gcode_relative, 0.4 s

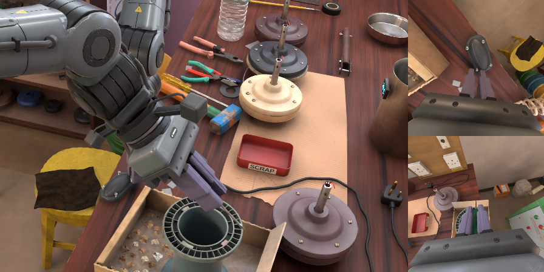R 593 -258 267, 71 -2 -71, -2 -100 0, 13. L 414 -34 31, 0 0 -100, -63 78 0, 12. Camera 642 -720 782, -11 74 -66, 97 23 9

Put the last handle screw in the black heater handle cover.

T1 G91 G1 X0.0 Y0.0 Z0.0 A0.0 B0.0 C0.0 S0.3
T2 G91 G1 X3.4 Y3.2 Z33.0 A0.0 B-0.1 C4.0 S52.1
